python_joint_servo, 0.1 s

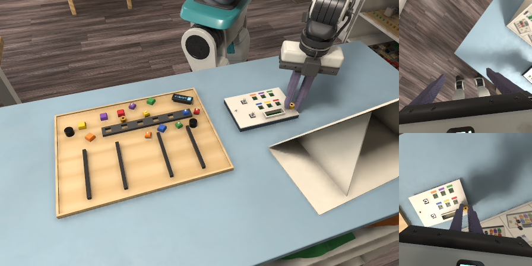R joints 105 -12 129 112 88 52 161, 351 -426 37, 0 0 -100, 96 26 0, 14. L joints 99 12 -87 88 99 -95 77, 441 0 234, 0 0 -100, 0 -100 0, 128. Torso joints 389. Base. Camera 342 -1037 552, -25 60 -76, 91 41 3
right.servo_j([1.833, -0.218, 2.250, 1.960, 1.538, 0.907, 2.807])
right.gripper.move(0.014)
left.servo_j([1.727, 0.209, -1.516, 1.538, 1.721, -1.662, 1.342])
left.gripper.move(0.128)
torso.move(0.389)
base.move(0.000, 0.000, 0.000)

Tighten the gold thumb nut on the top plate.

right.servo_j([1.832, -0.219, 2.249, 1.959, 1.539, 0.909, 2.851])
right.gripper.move(0.000)
